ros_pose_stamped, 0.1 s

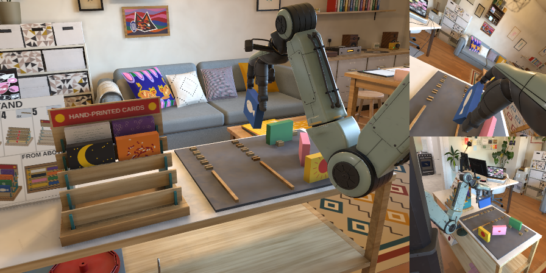R 386 -443 252, 11 -17 -98, 22 -96 19, 73, tips 19 -7 149, 19 115 150, 8 54 76, -14 51 67. Base. Camera 463 467 469, 8 -93 -35, -100 -7 -4
pose: {position: {x: 0.3858, y: -0.4430, z: 0.2522}, orientation: {x: 0.988, y: 0.115, z: 0.042, w: 0.093}}
gripper: {position: 0.0730}
thumb: {thumb_x: 0.0188, thumb_y: -0.0074, thumb_z: 0.1491}
index: {index_x: 0.0190, index_y: 0.1154, index_z: 0.1504}
middle: {middle_x: 0.0081, middle_y: 0.0542, middle_z: 0.0757}
ring: {ring_x: -0.0135, ring_y: 0.0514, ring_z: 0.0673}
base: {forward: 0.0000, left: 0.0000, turn_left: 0.000}

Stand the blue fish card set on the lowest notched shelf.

pose: {position: {x: 0.4219, y: -0.4152, z: 0.2591}, orientation: {x: 0.966, y: 0.236, z: 0.042, w: 0.095}}
gripper: {position: 0.0579}
thumb: {thumb_x: 0.0193, thumb_y: 0.0196, thumb_z: 0.1528}
index: {index_x: 0.0213, index_y: 0.0873, index_z: 0.1526}
middle: {middle_x: 0.0081, middle_y: 0.0534, middle_z: 0.0763}
ring: {ring_x: -0.0135, ring_y: 0.0506, ring_z: 0.0678}
base: {forward: -0.0002, left: 0.0000, turn_left: -0.001}
